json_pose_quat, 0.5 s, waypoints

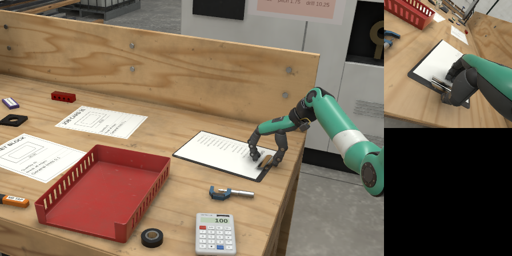R 505 -451 833, 5 0 -100, 99 -11 5, 46, tips 22 24 153, 30 91 154, 6 91 154. Camera 298 840 1555, 31 -84 -44, -93 -36 4
{"arm": {"position": [0.505, -0.451, 0.833], "rotation": [0.019, 0.746, 0.666, 0.018], "gripper": 0.046, "thumb": [0.022, 0.024, 0.153], "index": [0.030, 0.091, 0.154], "middle": [0.006, 0.091, 0.154]}}

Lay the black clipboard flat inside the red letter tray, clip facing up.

{"arm": {"position": [0.504, -0.451, 0.832], "rotation": [0.019, 0.746, 0.665, 0.018], "gripper": 0.036, "thumb": [0.022, 0.030, 0.153], "index": [0.030, 0.087, 0.154], "middle": [0.006, 0.085, 0.154]}}
